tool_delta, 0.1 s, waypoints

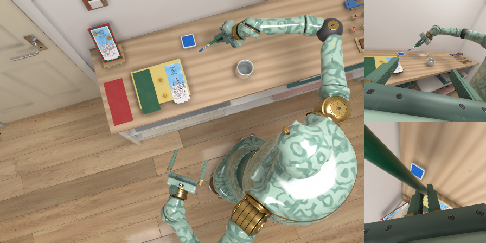R 153 1322 600, -56 82 15, 61 53 -59, 11. L 23 1198 55, 32 7 94, 95 -5 -32, 110. Base. Camera 1471, -1 99 16, 100 1 0

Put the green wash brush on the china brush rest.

R564518495498484534490 L499501500 B500500500
